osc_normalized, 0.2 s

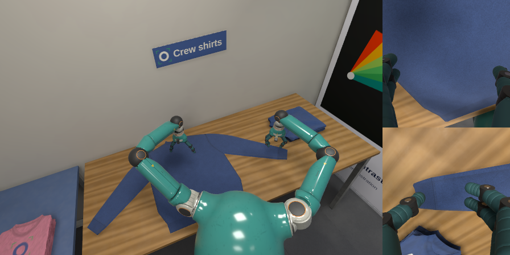R 589 -182 153, 0 1 -100, 13 99 1, 54, tips 0 -38 146, 12 33 147, -12 33 147. L 429 377 202, 0 0 -100, 0 -100 0, 126, tips 0 75 145, 12 -74 147, -12 -74 147. Base. Camera -392 12 1185, 70 24 -67, 23 -97 -11

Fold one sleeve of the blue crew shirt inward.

[0.145, -0.188, -0.047, 0.000, -0.006, -0.035, 0.33, 0.000, 0.033, 0.005, 0.000, 0.002, 0.005, 0.000, 0.002, 0.005, 0.000, 0.000, 0.000, 0.000, 0.000, 0.000, -1.00, 0.000, 0.000, 0.000, 0.000, 0.000, 0.000, 0.000, 0.000, 0.000, 0.000, 0.000, 0.000]
